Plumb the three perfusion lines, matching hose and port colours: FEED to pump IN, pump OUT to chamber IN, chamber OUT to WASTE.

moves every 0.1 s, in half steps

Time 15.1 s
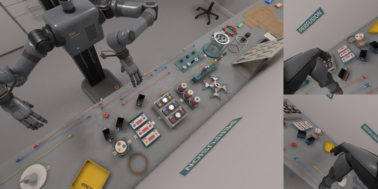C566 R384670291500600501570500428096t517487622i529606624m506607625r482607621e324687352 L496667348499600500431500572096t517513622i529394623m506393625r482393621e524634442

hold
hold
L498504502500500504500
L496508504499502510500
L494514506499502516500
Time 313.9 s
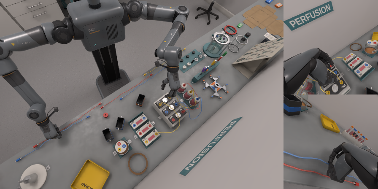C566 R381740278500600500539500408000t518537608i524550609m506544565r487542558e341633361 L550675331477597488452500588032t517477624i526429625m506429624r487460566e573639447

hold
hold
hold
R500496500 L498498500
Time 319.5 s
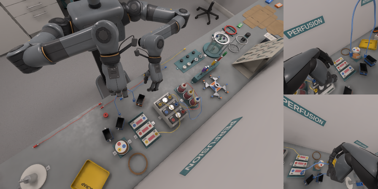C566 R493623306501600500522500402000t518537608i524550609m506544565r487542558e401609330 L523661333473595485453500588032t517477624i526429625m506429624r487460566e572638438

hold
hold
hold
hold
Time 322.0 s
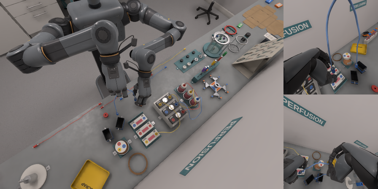C566 R493623306501600500522500402000t518537608i524550609m506544565r487542558e401609330 L507664315468594487463500593032t517477624i526429625m506429624r487460566e565642417

L500502500t500497500i500503500m500502500
L502504498500500498500t500495500i500505500m500505500
hold
Lt500496500i500505500m500505500
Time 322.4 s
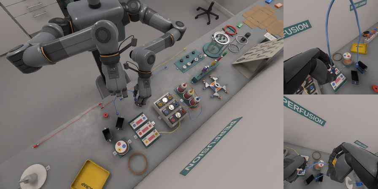C566 R493623306501600500522500402000t518537608i524550609m506544565r487542558e401609330 L508664315468594487463500593023t517473624i525433625m506434624r487460566e565642417

Lt500496500i500505500m500505500
Li500505500m500505500
Lt499496500i500505500m500505500
Lt499496500i500505500m500505500
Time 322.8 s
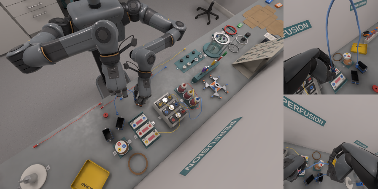C566 R493623306501600500522500402000t518537608i524550609m506544565r487542558e401609330 L508664315468594487463500593013t517469624i525439625m506439624r487460566e565642417

Lt500496500i500505500m500505500
Lt500496500i499505500m500505500
Lt501500500i500501500m500505500
Lm500505500
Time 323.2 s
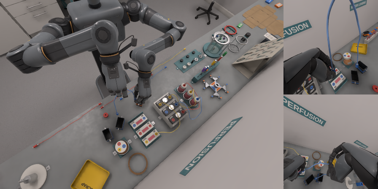C566 R493623306501600500522500402000t518537608i524550609m506544565r487542558e401609330 L508664315468594487463500593007t517467624i524442625m506446625r487460566e565642417

Lt501489497i499507498m500503498
Lt503469487i499517493m500511493r500500498
Lt507455474i498526488m500518487r500500497
Lt509454470i498530484m500518488
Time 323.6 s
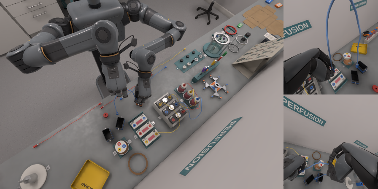C566 R493623306501600500522500402000t518537608i524550609m506544565r487542558e401609330 L508664315468594487463500593000t514460622i525441626m506453620r487460564e565642417

Lt511457472i497532483r500500497
Li497533482r500500497
Li497534482m500515490
Lt511457472m500516490r500500497
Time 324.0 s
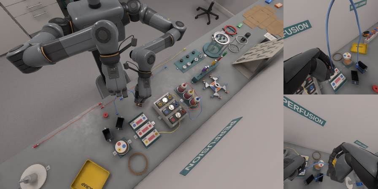C566 R493623306501600500522500402000t518537608i524550609m506544565r487542558e401609330 L508664315468594487463500593000t514460622i525441626m506454620r487460561e565642417

R500500500502500498500 L500494500
R498500500502502496500 L502484502
R498500498505502490500 L506466502500498502500i497535482m500516489r500499498
R498500498507500484500 L510444505500496502500
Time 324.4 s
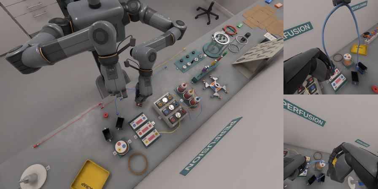C566 R493623306506600503521502402000t518537608i524550609m506544565r487542558e400610330 L509659315468594486462500592000t514460622i525441626m506454620r487459558e565641417

R496502498509500481500 L516426505498496502500
R494502496509500477500 L518412507498496502500t512456472i497536481m500516489r500499499
R496502496512500475500 L518404507500496504500
R496502496512500473500 L518402507500496504500e496454498
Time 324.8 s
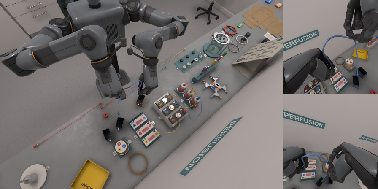C566 R493624305524596511522505403000t517537608i524550609m506544565r487542558e393614330 L512639316466593485459500591000t514460622i524441626m506455620r487458557e565634417

R496504496512500473500e458518503 L518402505498496504500t512455471i497537480m500516489r500499499e494452498
R496504496514500473500 L516402503498494504500
R498504496514500473500 L510404503500494504500
R498506496514500475500 L502404498500496502500
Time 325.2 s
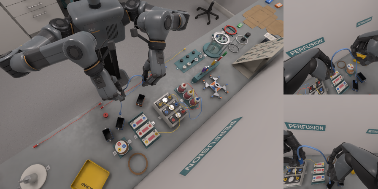C566 R493624304543588520523510403000t517537608i524550609m506544565r487542558e384619330 L515618317464592483456500590000t515460622i524442627m506455621r486457556e563624415

R496504494513500477500 L498410496498496502500
R498504494513498481500 L494422494498496502500
R500504496511496487500 L496438496498496502500
R500504496506498492500 L498460498
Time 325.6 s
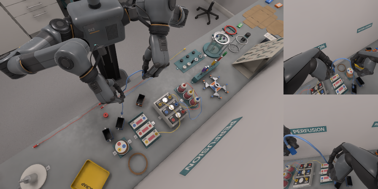C566 R493625303554579528526516405000t517537608i524550609m506544565r487542558e379623331 L514602316463591480453500588000t515460622i524442627m506455621r486457556e558615410

R502504496504500496500 L500478500
R502500500 L500492500t513455471i497538479m500517488
hold
hold
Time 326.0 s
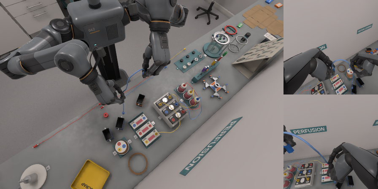C566 R493625303555578529526517405000t517537608i524550609m506544565r487542558e378623331 L514600316463591480453500588000t515460623i524441627m506456620r486457556e557614409

hold
hold
Ri500496497 L500500500
Rt500499499i500503499m500500502r500500502 L500500500500500502500
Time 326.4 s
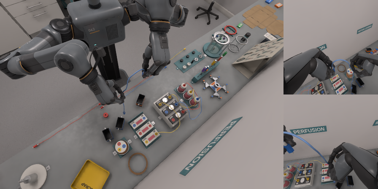C566 R493625303555579529526517405000t517537608i524550609m506544565r487542558e378623331 L514600316463591480453500588000t516460623i524441627m506456620r486457556e557614409

Rt500489501i502516500m500500506r500499505
Rt500482500i502524500m500501507r500498508
Rt500483501m500500506 Li497539478
Rm500500505
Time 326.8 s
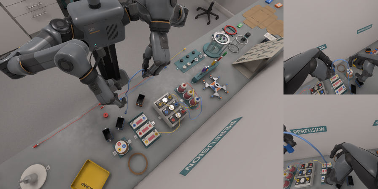C566 R493625303555579529526517405022t517520608i526572609m506544573r487540566e378623331 L514600316462590480453500588000t516460623i524441627m506456620r486457556e557614409

Rt500496500i500504500
Rt500499499r500500501
hold
R498498500
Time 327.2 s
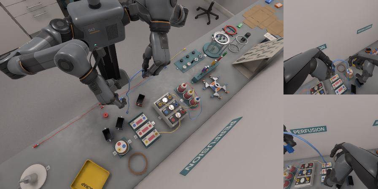C566 R493625303555579529526517405025t517518607i527575609m506544575r487540567e378623331 L514600316462590480453500588000t516460623i524441627m506456620r486457556e557614409

R494498498
R477492489
R459484480
R442478470
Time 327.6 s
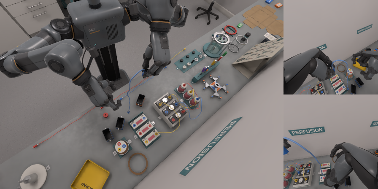C566 R487623300555578529526517405025t517518607i527575609m506544575r487540567e375623333 L514600316462590480453500588000t516460623i524441627m506456620r486457556e557614409

R434476466
R448480473 Li497540477
R467488482e481490513
R485494491
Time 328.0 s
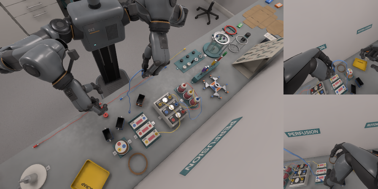C566 R476619294555578529526517405025t517518607i527575609m506544575r487540567e369621336 L514600316462590480453500588000t516461623i524441627m506456620r486457556e557614409

hold
hold
hold
hold
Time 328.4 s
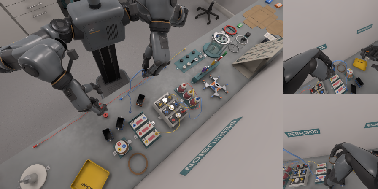C566 R476619294555578529526517405025t517518607i527575609m506544575r487540567e368621337 L514600316462590480453500588000t516460623i524441627m506456620r486457556e557614409

hold
Rt500499501i500501502
Rt500495507i500508509m500501511
Rt499485514i501519515m500512532 Lt513455472i497541477
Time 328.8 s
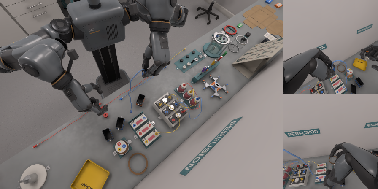C566 R476619294555579529526517405030t517515612i527580616m506544581r487540567e369621337 L514600316462590480453500588000t516461623i524441627m506456620r486457556e557614409

Rt500474514i502525512m500542546
Rt500476507i502519505m500556536
Rt501485501m500547518 Lt510457473i497543476m500511492
Rt500493499i501505499m500529503 Lt510459474i497545475m500504497
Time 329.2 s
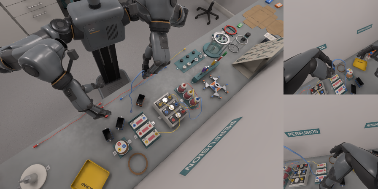C566 R476619294555579529526517405095t517489622i529603624m506599625r487540567e369621337 L514600316462590480453500588000t517458623i525439627m506467614r486457556e557614409

hold
Lt511459474
Rt500499500
hold
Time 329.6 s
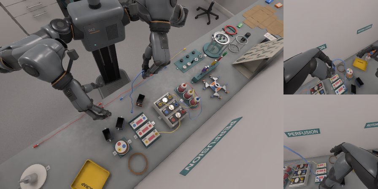C566 R476619294555579529526517405096t517487622i529606623m506607625r487540567e369621337 L514600316462590480453500588000t518458623i525439627m506467614r486457556e557614409

hold
R500508502500498500500t500511502i499492502m500495500
R500518504498498502500i499486502m500490500
R502532506496498504500t500511501i499486501m500489500
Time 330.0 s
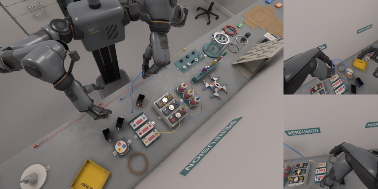C566 R476622295554579529527516405085t517497624i528595626m506600625r487540567e368621337 L514600316462590480453500588000t518458623i525439627m506467614r486457556e557614409

R504544508496496504500t500511500i499490500m500489500
R503558510494494504500t500510500i499491499m500489500 Lt509459474
R503566510494494506500t500512500i499490500m500489500
R501568512494494506500t500513500i499490500m500488500
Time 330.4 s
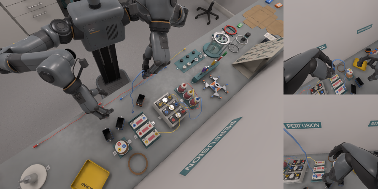C566 R477635297550583527530513406059t517509624i527583625m506587625r487540567e365625338 L514600316462590480453500588000t517458623i525439627m506467614r486457556e557614409

R503570512494494506500t500512500i499489500m500488500
R503570512494494508500t500510500i499490500m500488500
R503568510494494508500t500507500i499494500m500494500
R506568506494496506500t500502500i500496500m500494500
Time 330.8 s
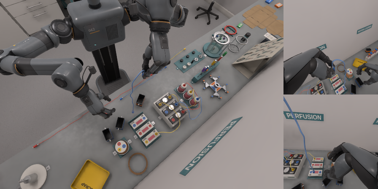C566 R477651300544586525534510407036t517521624i526572625m506575625r487540567e363628339 L514600316462590480453500588000t517458623i525439627m506467614r486457556e557614409

R508568504494496506500t500498500m500499500e496514500
R510566501492494506500t500507498i500495498m500494498r500500499
R510564499492494506500t500502500i500500499m500498500r500501500
R512564499494494508500t500507499i500497499m500496499r500500499
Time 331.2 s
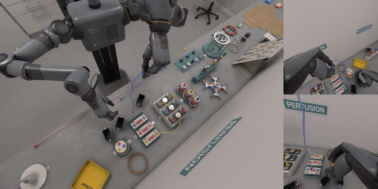C566 R479666300539589522538506408029t517524623i526569624m506570624r487540566e363633338 L514600316462590480453500588000t517458623i525439627m506467614r486457556e557614409

R512564499492492508500t500498501i500502501m500501501r500500501
R512564503492492508500i500502501m500501500
R508564506492494508500
R503562512492494506500i500501500
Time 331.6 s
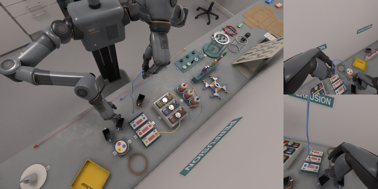C566 R481680300533593518543503410032t517523624i526571625m506571624r487540567e366639336 L514600316462590480453500588000t517458623i525439627m506467614r486457556e557614409

R499564518494494506500 Lt509460475
R495564524494496504500
R492562526496496504500e494520506
R491556523e494516506
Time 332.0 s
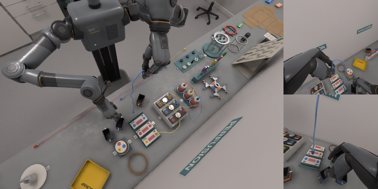C566 R480694305529594516546501411032t517522624i526571625m506571624r487540567e365644337 L514600316462590480453500588000t517458623i525439627m506467614r486457556e557614409

R493546522498498502500e494516506
R495534516
R498522508
hold
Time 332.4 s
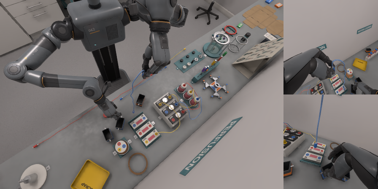C566 R479701308528595515546500411032t517522624i526571625m506571624r487540567e364647338 L514600316462590480453500588000t517458623i525439627m506467614r486457556e557614409

R500502502
hold
hold
R506498498500504500500
R518498497500512498500
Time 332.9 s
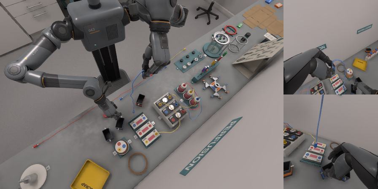C566 R480701308528595515545500411032t517522624i526571625m506571624r487540567e364648338 L514600316462590480453500588000t517458623i525439627m506467614r486457556e557614409

R532498494502520496500
R544496495504528494500
R550494495506532494500
R552494495506532494500
